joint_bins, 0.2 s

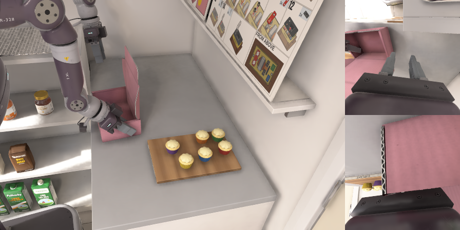R joints -20 38 45 97 20 -43 0, 493 -83 31, 69 -1 -73, 0 100 -1, 13. L joints 11 26 17 105 27 31 -51, 455 223 156, 11 -22 -97, 30 94 -18, 39. Torso joints 809. Base. Camera 355 -804 683, 29 72 -63, 94 -35 4

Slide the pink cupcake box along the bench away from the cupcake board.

127 130 126 126 131 131 126 18 130 131 127 125 128 130 127 105 128 136 128 129
